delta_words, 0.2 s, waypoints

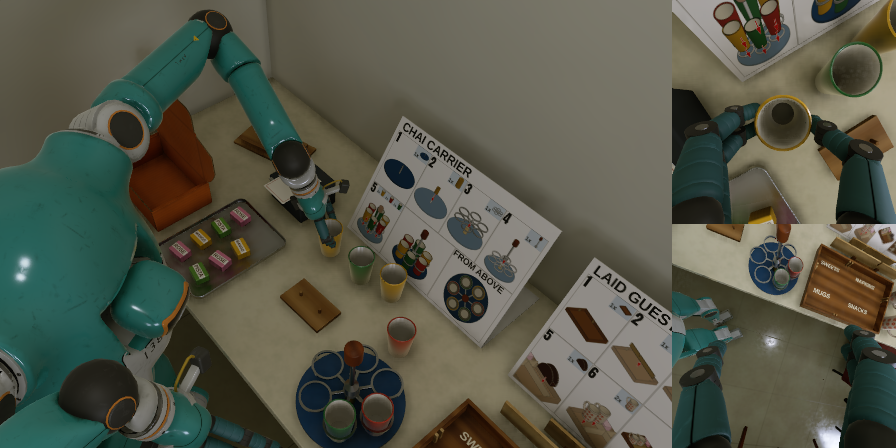R -136 785 317, 36 91 22, 85 -22 -48, 126, tips 0 -75 146, 12 74 147, -12 74 147. L -2 1071 890, 32 95 3, 12 -1 -99, 48, tips 0 33 145, 12 -32 147, -12 -32 147. Base. Camera 1894, 1 76 65, 100 -1 0

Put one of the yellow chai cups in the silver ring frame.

R near 1 tipaway 0 L up 5 near 15 tipaway 0 close 14t500489498i500509499m500509499 B500500500
